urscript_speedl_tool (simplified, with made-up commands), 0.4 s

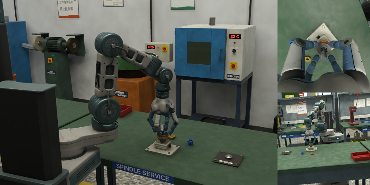R 98 577 1464, 0 100 0, -90 0 43, 52, tips 0 -36 157, 36 0 157, 0 35 158, -35 0 158. Base. Camera 678, -1 26 97, 100 2 0

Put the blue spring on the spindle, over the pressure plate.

speedl(in_tool([-0.020, -0.018, -0.134, 0.00, 0.00, -0.01]), a=5)
rq_move(169)
set_thumb([0.000, 0.000, 0.000])
set_index([0.001, 0.000, 0.000])
set_middle([0.000, 0.003, 0.000])
set_ring([-0.005, 0.000, 0.000])
set_base([0.000, 0.000, 0.000])
